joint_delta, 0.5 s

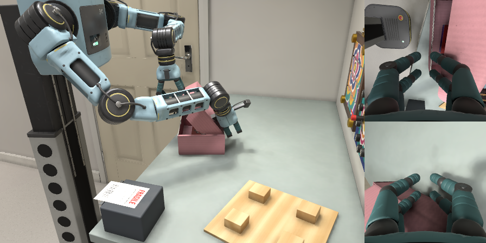R joints 34 8 -39 67 -130 59 -78, 573 21 59, 27 58 -77, 30 -81 -51, 16, tips 18 -16 131, 19 16 131, -19 16 131, -19 -16 131. L joints 76 25 -91 118 -108 90 96, 352 23 167, 6 0 -100, 100 5 6, 14, tips 19 16 131, 19 -15 131, -19 -15 131, -19 16 131. Torso joints 792. Base. Camera 526 -957 517, -13 91 -40, 99 12 -5

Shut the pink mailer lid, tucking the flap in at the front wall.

R499501500502499500501499i500500500m500500500r500500500 L554492595479659578476500t500499499i500500500m500500500r500500500 B500500500
